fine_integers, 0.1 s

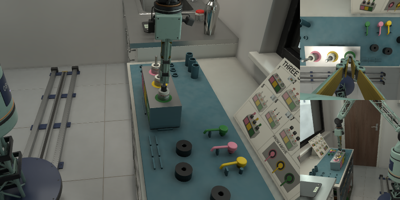R 732 -296 215, -1 0 -100, -32 -95 0, 10. Base. Camera 413 -1088 716, 26 77 -58, 95 -31 0
73185,-29641,21479,-30966,5168,146,1046,0,0,0

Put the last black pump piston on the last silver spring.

73185,-29641,20079,-30975,5143,-4,0,6,19,0
